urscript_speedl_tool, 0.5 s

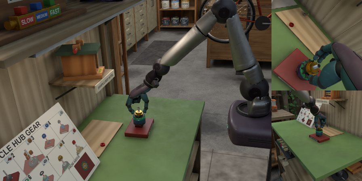R -30 667 1274, 0 100 1, -100 0 6, 40, tips 15 19 124, 23 75 125, 6 74 125, -10 40 67, -22 39 59. Base. Camera 770, -3 40 91, 100 7 0

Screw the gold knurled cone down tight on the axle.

speedl(in_tool([0.000, -0.001, 0.001, 0.00, 0.00, 0.00]), a=5)
rq_move(171)
set_thumb([0.000, 0.011, 0.000])
set_index([0.000, -0.007, 0.000])
set_middle([0.000, -0.009, 0.000])
set_ring([0.000, 0.000, 0.000])
set_little([0.000, 0.000, 0.000])
set_base([0.000, 0.000, 0.000])
